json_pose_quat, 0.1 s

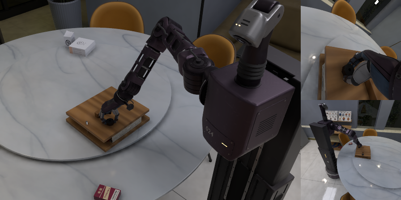R 225 -510 87, 0 0 -100, 88 -47 0, 27, tips 13 19 104, 20 59 105, 5 58 105, -8 34 54, -18 33 49. Base. Camera 625 413 1020, -43 -65 -63, -84 54 2
{"arm": {"position": [0.225, -0.510, 0.087], "rotation": [0.001, -0.856, -0.517, 0.001], "gripper": 0.027, "thumb": [0.013, 0.019, 0.104], "index": [0.020, 0.059, 0.105], "middle": [0.005, 0.058, 0.105], "ring": [-0.008, 0.034, 0.054], "little": [-0.018, 0.033, 0.049]}, "base": [0.000, 0.000, 0.000]}

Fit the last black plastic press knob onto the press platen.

{"arm": {"position": [0.225, -0.510, 0.091], "gripper": 0.011, "thumb": [0.015, 0.047, 0.094], "index": [0.018, 0.044, 0.101], "middle": [0.005, 0.044, 0.099], "ring": [-0.008, 0.034, 0.052], "little": [-0.018, 0.033, 0.048]}}
